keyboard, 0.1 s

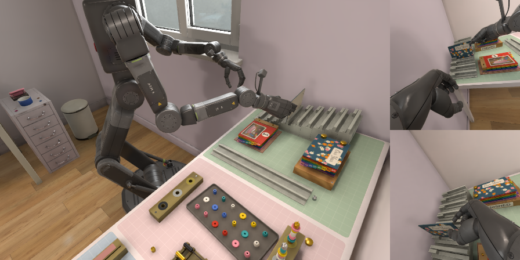R 363 504 809, 64 42 64, 68 8 -73, 10, tips 16 29 124, 15 64 125, 6 43 74, -10 40 66, -22 39 60. L 170 529 1062, 5 93 -37, -94 18 30, 31, tips 15 -24 124, 21 -70 125, 4 -69 125, -12 -70 122, -28 -72 109. Base. Camera 644, -4 60 80, 100 7 0

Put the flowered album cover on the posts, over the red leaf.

R> d3 f2 w3 x1
